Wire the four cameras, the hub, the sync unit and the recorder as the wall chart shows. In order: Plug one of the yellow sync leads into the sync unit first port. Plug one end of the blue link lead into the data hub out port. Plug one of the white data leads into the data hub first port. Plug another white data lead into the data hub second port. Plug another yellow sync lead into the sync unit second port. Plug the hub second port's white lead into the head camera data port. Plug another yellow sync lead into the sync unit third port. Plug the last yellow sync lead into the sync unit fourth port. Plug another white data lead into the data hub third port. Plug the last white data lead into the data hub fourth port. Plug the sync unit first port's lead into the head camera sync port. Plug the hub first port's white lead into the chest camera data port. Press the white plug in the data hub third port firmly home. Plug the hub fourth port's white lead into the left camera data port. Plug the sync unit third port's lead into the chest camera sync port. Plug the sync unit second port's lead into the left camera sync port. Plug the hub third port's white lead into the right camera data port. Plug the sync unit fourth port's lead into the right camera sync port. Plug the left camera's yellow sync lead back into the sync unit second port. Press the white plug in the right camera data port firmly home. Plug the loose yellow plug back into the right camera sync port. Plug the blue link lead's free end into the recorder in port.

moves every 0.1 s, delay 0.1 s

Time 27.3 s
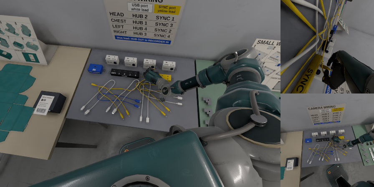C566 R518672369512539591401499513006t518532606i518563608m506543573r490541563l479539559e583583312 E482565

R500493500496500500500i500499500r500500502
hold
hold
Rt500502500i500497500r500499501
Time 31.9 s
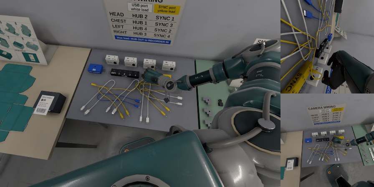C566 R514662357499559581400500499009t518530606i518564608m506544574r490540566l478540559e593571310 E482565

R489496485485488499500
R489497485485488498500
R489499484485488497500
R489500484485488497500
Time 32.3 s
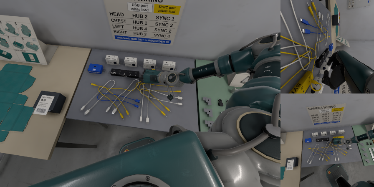C566 R510662351489573567401500484009t518530606i518564608m506544574r490540566l478540559e593566310 E482565

R488501485485488496500
R488503485485488496500
R487503485485488495500
R488504483485488494500
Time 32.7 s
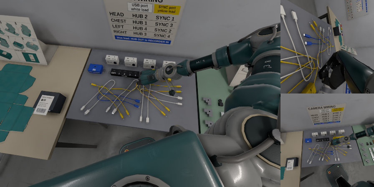C566 R505664345483586548405500468009t518530606i518564608m506544574r490540566l478540559e590562314 E482565

R488503484486488494500
R488503484486488493500
R488503484486488492500
R488503485487488492500
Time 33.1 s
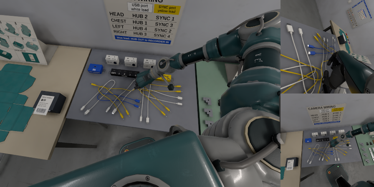C566 R500666337486596524413500450009t518530606i518564608m506544574r490540566l478540559e579559322 E482565

R489505484487488492500e474506513
R489504484488488491500e475508511
R488504483488488490500e472510511
R488504484489488489500e469508511
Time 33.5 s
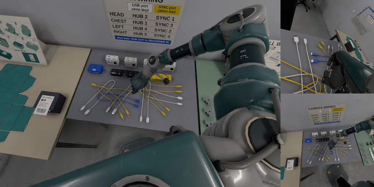C566 R496668330496600505423500436009t518530606i518564608m506544574r490540566l478540559e568562327 E482565

R488504484489488489500
R488503484489488489500
R488504483490488489500e467514506
R489504484491488488500
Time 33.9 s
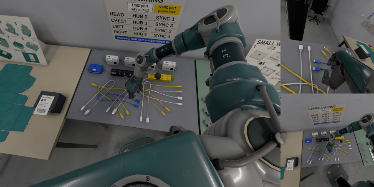C566 R492669323512599490436500424009t518530606i518564608m506544574r490540566l478540559e555565331 E482565

R489504484491489487500
R489504484492489487500
R489506484493489488500e463518498
R491508486494490490500e470521495
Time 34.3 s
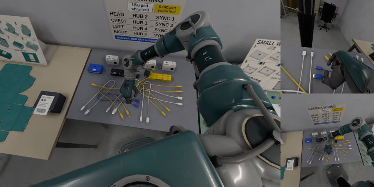C566 R489671318529594482447500415009t518530606i518564608m506544574r490540566l478540559e542569332 E482565

R494511488495492491500e475521493
R497513492497495494500e478516494
R498512495499497496500e484513495
R499509497e490509497
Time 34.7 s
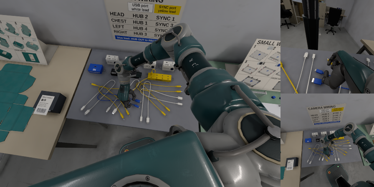C566 R488675314541589480456500410009t518530606i518564608m506544574r490540566l478540559e532577330 E482565

R500507498
R500504499500500500500
hold
hold
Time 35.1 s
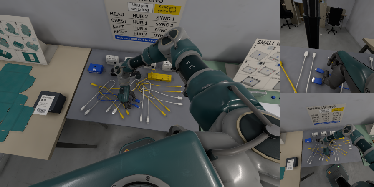C566 R488678314542589480456500410009t518530606i518564608m506544574r490540566l478540559e529579329 E482565

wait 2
R503503499
R507508499
R510514498500500499500
R509516497502500498500e503513495
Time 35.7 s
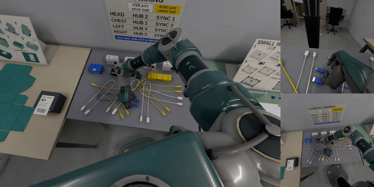C566 R489679314542589480456500410009t518530606i518564608m506544574r490540566l478540559e530580329 E482565

R506514497506500497500e502510497
R502509497510500495500e501502499
R499505495510500495500e498498501
R496502492507500497500e498499500
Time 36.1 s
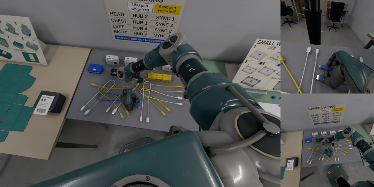C566 R492685313546588486457509410009t518530606i518564608m506544574r490540566l478540559e531583328 E482565

R495501491e500502499
R495500490e501504498
R495500489501500500500e499504499
R495499490
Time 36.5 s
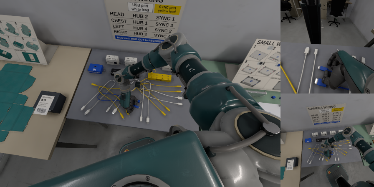C566 R490686310548587492457515411009t518530606i518564608m506544574r490540566l478540559e530583327 E482565

R495500491500500500500
R496500492498500501500
R498501496494500503500
R501502501491500504500
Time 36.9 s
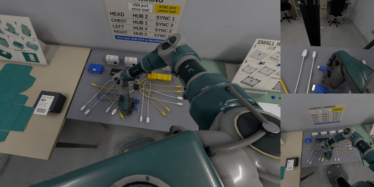C566 R489686307548587491457515411009t518530606i518564608m506544574r490540566l478540559e530584327 E482565

R502504502490500504500
R501503500492500504500
R500502499
hold
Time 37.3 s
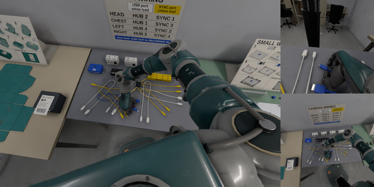C566 R489687307542588480456500410009t518530606i518564608m506544574r490540566l478540559e531589325 E482565

hold
Rt500502500i500497500
Rt499504500i500495500
hold
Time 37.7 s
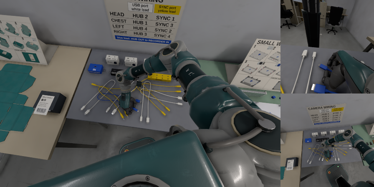C566 R489687307542588479456500410008t518531606i518563608m506544574r490540566l478540559e531589325 E482565

Rt500503500i501495500
Ri501495500
Rt500499500i500497500
Rt500500499i500498498m500500499
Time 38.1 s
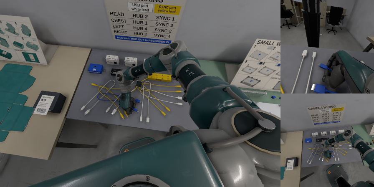C566 R489687307542588479456500410003t518534606i519559608m506544574r490540566l478540559e531589325 E482565

Rt500504498i500496497m501500497r500500497l501500498
Rt500507497i501494497
Rt500504499i501497499m500500497r500500497l501501497
Rt500504498i501496498m500500497r500500497
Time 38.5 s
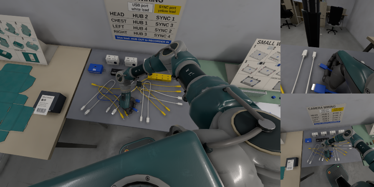C566 R489687307542588480456500410002t518534606i518558607m507544572r490540563l479540557e531589325 E482565

Rt500505498m500500497r500500497l500500498
Rt500505497i501494497m500500497r500500497l500500498
Rm500500497r500500497l500500498
Rt500507497i501492497m500500497l500501498
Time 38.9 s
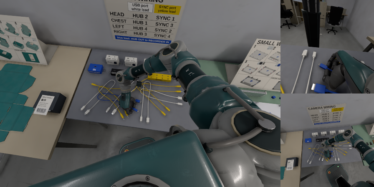C566 R489687307542588480456500410002t518534606i519558607m506544568r490540560l479540554e531589325 E482565

Rt500505498i500494498
Rt500502499i500498499m500500501r500500501l500500501
R500500499t500499500i500501500m500500502
R500499499i500502500
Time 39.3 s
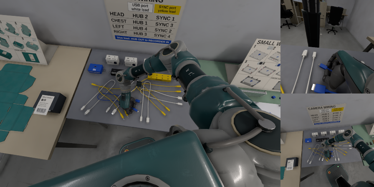C566 R489687307542588480456500410002t518534606i518558608m507544566r490540559l478541554e531589325 E482565

R500497499t500497500i500503500
R501497499500503500500t500497500i500503500
R502499500500506500500t500497500
R503500500500507500500t500499500i500503500m500500503r500500502l500500502
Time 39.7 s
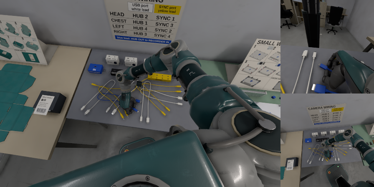C566 R489686307542588479455500411006t518531606i518561607m507544568r490540560l478541554e532588325 E482565

R502501499500507500500m500500505r500501503
R501502499m500500505r500500504
R500503498500502500500r500501503l500500502
Rr500500502
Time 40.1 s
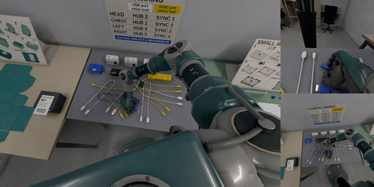C566 R490687307540588475447500415008t518531606i518563607m507544573r490540564l478541556e535589325 E482565

Rt499499501i499500501r500500502
Rt499502501i499498501m500500501l501499502
Rt499504501i500496501
Ri500495500
Rt500504500i501495500
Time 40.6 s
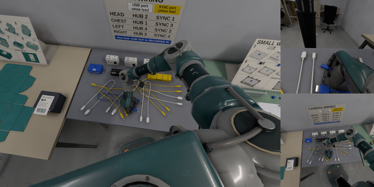C566 R490687307539588475447500415006t518532606i518562608m507544574r490540566l479540559e536589325 E482565

R500502499i500495500
Rt499500499i500499499
Rt500503498i501496498m500500498r500500498l500500498
Rt500506496i501494496m500500497r500500497
